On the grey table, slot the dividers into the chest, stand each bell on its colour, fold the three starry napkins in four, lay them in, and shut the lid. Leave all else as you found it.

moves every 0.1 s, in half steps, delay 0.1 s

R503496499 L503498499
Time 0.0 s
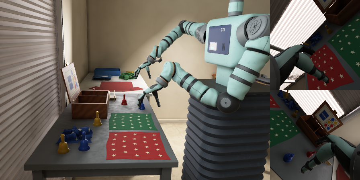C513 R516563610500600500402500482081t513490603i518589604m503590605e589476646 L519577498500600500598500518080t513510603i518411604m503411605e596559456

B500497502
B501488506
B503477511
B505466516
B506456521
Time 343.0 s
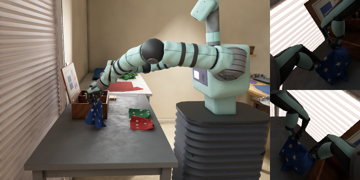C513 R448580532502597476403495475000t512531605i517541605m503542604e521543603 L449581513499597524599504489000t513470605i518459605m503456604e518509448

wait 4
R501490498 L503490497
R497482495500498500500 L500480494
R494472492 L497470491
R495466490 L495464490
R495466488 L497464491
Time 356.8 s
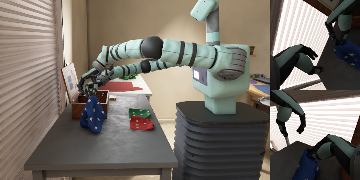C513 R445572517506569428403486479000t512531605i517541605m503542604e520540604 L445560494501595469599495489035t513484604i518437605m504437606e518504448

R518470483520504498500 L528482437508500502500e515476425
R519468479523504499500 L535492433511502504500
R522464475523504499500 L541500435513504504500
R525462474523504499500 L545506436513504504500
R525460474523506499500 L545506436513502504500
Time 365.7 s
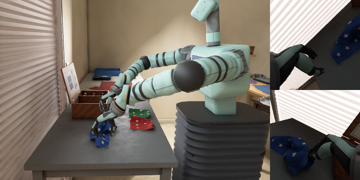C513 R463595519503591458400499493000t512531605i517541605m503542604e519537604 L470596454499600509600501507043t513489604i518433605m503433606e539523399

R503498499
hold
R502496501
hold
R500496500
R494498500503500503500
R485500502506500508500
R474502502508500513500
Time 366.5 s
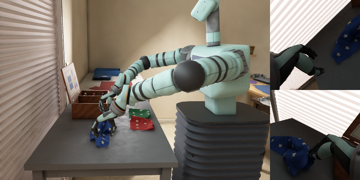C513 R462595519502591459400499493000t512531605i517541605m503542604e518537603 L470596454499600509600501507043t513489604i518433605m503433606e539523399

R464502501512502516500
R461508498514502517500
R463514497514502515500
R466522496515502513500
R468526494514502510500e488512457 L503496499
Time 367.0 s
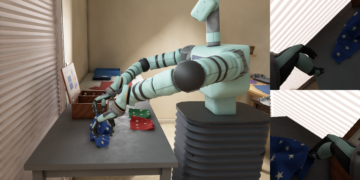C513 R452598519489595469401486493000t512531605i517541605m503542604e516540597 L470596454499600509600501507043t513489604i518433605m503433606e539523399

R473526494512502508500
R479520493510502507500
R484514497508502507500
R490508499505502504500
hold
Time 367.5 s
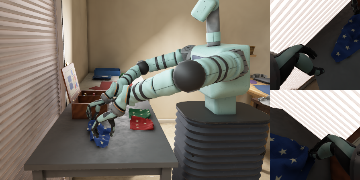C513 R444605517482596480402480492000t512532605i517541605m503542604e514543587 L470596453499600509600501507043t513489604i518433605m503433606e539523398

R502498501
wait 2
Ri499486493
R499496502t502513495i500493497m500502500
Rt501498498i501509500m500512501
R499496502t501487500i500518501m500515501
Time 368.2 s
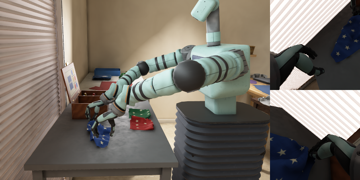C513 R443605517481596481402480493000t512532605i518541605m503542604e514544586 L470596453499600509600501507043t513489604i518433605m503433606e539523398

R499496502499500502500t501484500i499520500m500516501
R500496500
Rt500494500i500506499
hold
hold
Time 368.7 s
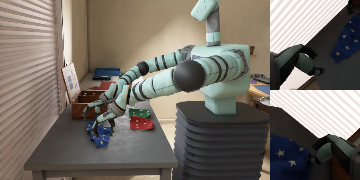C513 R443605517481596481403479493032t512517604i517562605m503561605e514544586 L470596453499600509600501507043t513489604i518433605m503433606e539523398

hold
R501498503
hold
R502496501
R502492501t500503500i500497500m500497500 L501498503t500495500i500504500m500504500
R503482503t500504500i500499500m500499500 L501498504500502500500t500494500i500505500m500506500
R507468504t500501500i500501500 L502498507497508501500
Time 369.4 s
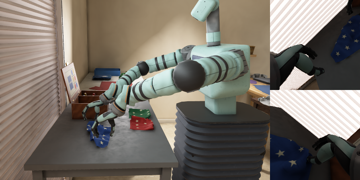C513 R443605517481596481403479493030t513518604i518561605m503560605e514543587 L470596454499600509600501507039t513487604i518435605m504435606e539523399

R515456505t500502500i500500501m500499500 L503500509497512503500t500496500i500504500m500505500
R524452505503498499500t501508498i500495499m500497499 L505500510497514503500t500501500i499500500m500501500
R535468502508490496500t500501500i500498500m500499500 L505500512497516503500t500495499i500503500m500502499
R547488498512480495500i500499500e498474514 L505502512497516503500t500498500m500502500
R556496496514476494500 L505502512495516503500t500495499m500503499
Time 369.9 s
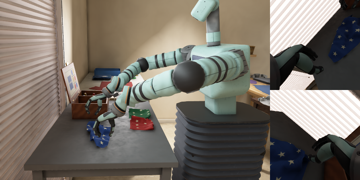C513 R449596518483597484403481487023t513523604i518558605m503558605e514537592 L471597456497600506600503494029t513482604i518439605m504440605e539524399

R562496496514478494500 L505502512496516501500t500501500i500499500m500501500
R566496495513478493500t500499500 L503500511497516501500t500498500i500501500m500501500
R564496497513478493500 L503500511497516503500t500492499i500506499m500503500
R558498495513478493500 L505500512497514503500t500501500i500499500m500499500
R549498496510482495500 L503500509497512501500t500502500i500499500
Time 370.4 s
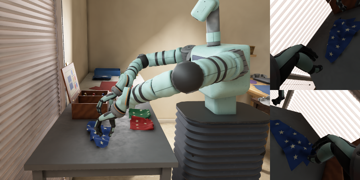C513 R464596517490599492407488466026t513520604i518559605m503559605e515533596 L471598459496600503598504480023t513478604i518442605m504443605e538524399

R534498498508488496500e498486499 L502500507497508501500t500504501
R521498498503494497500 L503498505497504501500
R511496499501498498500
hold
hold
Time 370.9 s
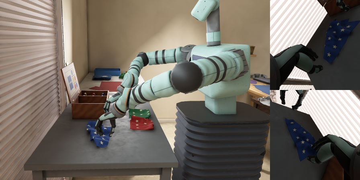C513 R472596517493600497410493456026t513520604i518559605m503559605e515530597 L471598460495600501596505474026t513480605i518441605m504441605e538524400

hold
hold
R498506499500496500500 L501504504500502500500t500498500i500502500m500502500
R494516498501490498500 L499514510t500494499i500501500m500501500
R492526498503486499500 L497522516500504500500t500498500m500502500
R489536495503482499500 L496528520500504500500t500495499i500501500
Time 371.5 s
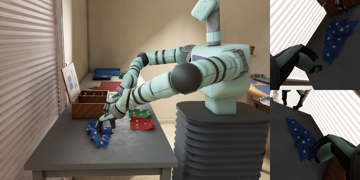C513 R471599516495600498413494452026t513520604i518559605m503559605e515532596 L471601462496600501596505473022t513477604i518442605m504442605e537526402

R487540494501480496500 L496532520501504498500t501490498i500506499m500503499
R489540496501480496500 L497534518501504498500t499500500i500499500m499500500
R494538498501488498500 L498532512t500504501i500499501m500500501e488522519
R498534499 L501530504m500499501e491520514
R502522501 L503522503
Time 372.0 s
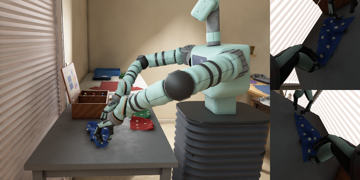C513 R468609515498600499421497439026t513520604i518559605m503559605e514536593 L469610466497600502595503470018t513474604i518443605m503443605e534532406

R502512501 L502512501t500502500
hold
R502500501
hold
hold
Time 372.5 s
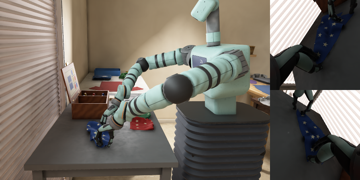C513 R468614515497600498421497439026t513520604i518559605m503559605e514539592 L470614466497600502595504470022t513478604i518443606m503443606e534534407

hold
L502498501
R504500501 L502500501
R502502501
R502502501 L502498501
R502502501 L502500501
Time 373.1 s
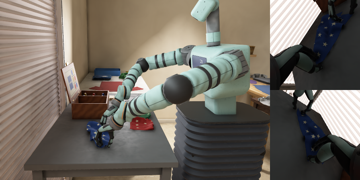C513 R468614515497600498420497439026t513520604i518559605m503559605e515539592 L469614466497600502595504470022t513478604i518443606m503443606e534535407

R502502501
L502500501
L502502501
hold
Rt500499501
hold
R502504501
R502504501
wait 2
